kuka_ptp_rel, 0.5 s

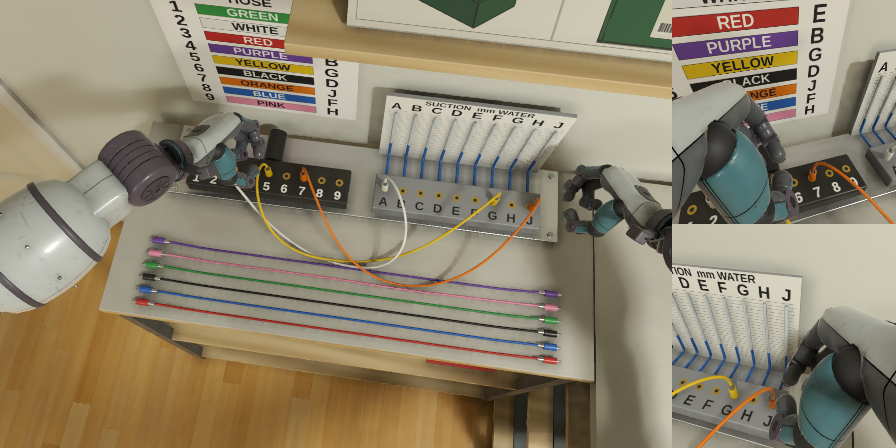R joints 124 58 -84 79 102 -49 26, 920 -343 145, 0 52 -86, 100 1 1, 2, tips 24 42 133, 27 75 135, 9 54 93. L joints 139 53 -102 91 93 -44 51, 899 208 176, 0 -49 -87, -100 -3 1, 3, tips 24 -41 133, 27 -75 136, 8 -54 93. Torso joints 291. Base. Camera 478 -9 1094, 34 6 -94, 16 -99 -1

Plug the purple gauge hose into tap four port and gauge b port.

R: PTP_REL {A1 9.03, A2 3.21, A3 -8.21, A4 13.70, A5 -20.29, A6 -8.38, A7 11.96}
R: GRIP(2.7)
L: PTP_REL {A1 7.62, A2 5.14, A3 -6.95, A4 8.16, A5 -12.07, A6 -11.11, A7 -0.56}
L: GRIP(2.8)
